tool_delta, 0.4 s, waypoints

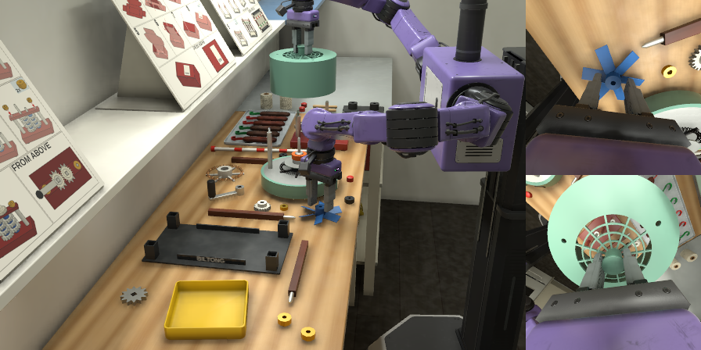R 116 385 1824, 0 100 0, -75 0 67, 35. L 126 668 1293, 0 100 0, -74 0 67, 42. Base. Camera 704, -1 41 91, 100 3 0

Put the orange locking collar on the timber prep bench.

R500500499500500500490 L484534423500500500503 B500500500
